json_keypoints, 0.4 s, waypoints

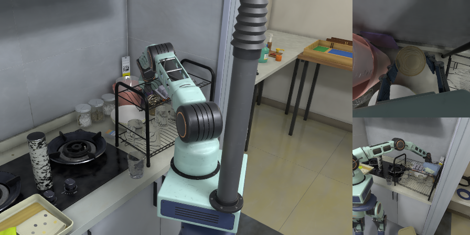R 380 -711 73, -1 -48 -88, -100 -1 2, 77. Base. Camera -103 848 860, 20 -86 -48, -97 -25 4
{"arm": {"points": [381.6, -654.0, 178.8, 429.0, -711.1, 72.6, 331.6, -711.8, 74.3]}, "base": [0.0, 0.0, 0.000]}

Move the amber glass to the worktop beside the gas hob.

{"arm": {"points": [382.1, -654.1, 217.5, 424.9, -711.2, 111.5, 336.7, -711.9, 112.9]}}
